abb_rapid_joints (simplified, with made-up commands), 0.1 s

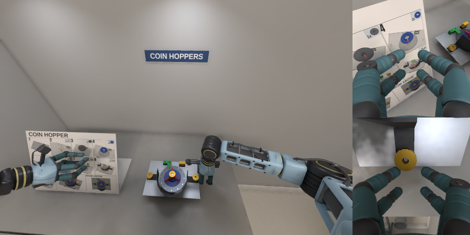R joints 54 48 -77 111 64 -85 70, 407 -171 69, -1 1 -100, 99 -16 -1, 30, tips 19 -24 131, 19 22 131, -19 23 131, -19 -23 131. L joints 48 108 -72 123 145 -21 21, 440 330 230, 63 -53 -57, -64 -76 0, 18, tips 18 17 130, 19 -17 131, -19 -17 131, -19 17 131. Torso joints 813. Base. Camera 135 -10 665, 77 -8 -63, -11 -99 0
T_ROB_R: MoveAbsJ [54.4,48.3,-76.7,110.8,63.8,-85.1,70.3], v10, fine, tool0;
T_ROB_R: g_MoveTo 29.9;
T_ROB_R: Set_thumb [18.9,-23.6,130.7];
T_ROB_R: Set_index [18.6,22.5,130.7];
T_ROB_R: Set_middle [-18.6,23.3,130.9];
T_ROB_R: Set_ring [-18.6,-22.9,130.5];
T_ROB_L: MoveAbsJ [48.5,107.9,-72.4,123.5,145.3,-21.3,21.3], v10, fine, tool0;
T_ROB_L: g_MoveTo 18.0;
T_ROB_L: Set_thumb [18.4,17.3,130.4];
T_ROB_L: Set_index [18.6,-16.8,130.9];
T_ROB_L: Set_middle [-18.6,-17.1,130.8];
T_ROB_L: Set_ring [-18.6,16.9,130.6];
Set_torso [812.7];
Set_base [0.0,0.0,0.0];

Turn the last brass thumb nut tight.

T_ROB_R: MoveAbsJ [55.5,40.1,-77.1,106.1,62.5,-87.3,73.1], v400, fine, tool0;
T_ROB_R: g_MoveTo 31.4;
T_ROB_R: Set_thumb [18.9,-23.7,130.6];
T_ROB_R: Set_index [18.6,24.5,130.7];
T_ROB_R: Set_middle [-18.6,23.7,131.0];
T_ROB_R: Set_ring [-18.6,-23.2,130.6];
T_ROB_L: MoveAbsJ [48.4,107.6,-72.4,123.2,145.2,-21.5,21.3], v20, fine, tool0;
T_ROB_L: g_MoveTo 18.4;
T_ROB_L: Set_thumb [18.4,17.2,130.4];
T_ROB_L: Set_index [18.6,-17.4,130.8];
T_ROB_L: Set_middle [-18.6,-17.2,130.8];
T_ROB_L: Set_ring [-18.6,16.8,130.6];
Set_base [0.1,0.2,0.0];
